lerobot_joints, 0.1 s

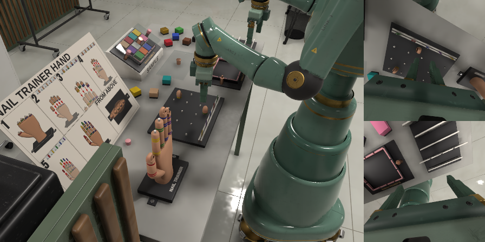R joints 6 -1 -9 100 48 -132 57, 366 -189 107, 0 0 -100, 0 -100 0, 110. L joints 8 26 -16 99 69 -121 81, 366 294 104, -1 0 -100, -36 93 0, 27. Torso joints 498. Base. Camera 46 1017 693, 36 -65 -67, -87 -49 1
{"right_j1.pos": 6.0, "right_j2.pos": -0.9, "right_j3.pos": -8.8, "right_j4.pos": 100.3, "right_j5.pos": 48.3, "right_j6.pos": -132.3, "right_j7.pos": 57.3, "right_grip.pos": 100, "left_j1.pos": 8.0, "left_j2.pos": 26.5, "left_j3.pos": -15.9, "left_j4.pos": 99.4, "left_j5.pos": 69.3, "left_j6.pos": -121.1, "left_j7.pos": 81.4, "left_grip.pos": 25, "t1.pos": 497.9, "forward.pos": 0.0, "left.pos": 0.0, "turn_left.pos": 0.0}

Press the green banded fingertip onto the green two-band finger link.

{"right_j1.pos": 6.0, "right_j2.pos": -0.9, "right_j3.pos": -8.8, "right_j4.pos": 100.3, "right_j5.pos": 48.3, "right_j6.pos": -132.3, "right_j7.pos": 57.3, "right_grip.pos": 100, "left_j1.pos": 8.4, "left_j2.pos": 24.8, "left_j3.pos": -19.4, "left_j4.pos": 95.6, "left_j5.pos": 64.3, "left_j6.pos": -114.7, "left_j7.pos": 73.7, "left_grip.pos": 25, "t1.pos": 497.9, "forward.pos": 0.0, "left.pos": -0.2, "turn_left.pos": 0.0}
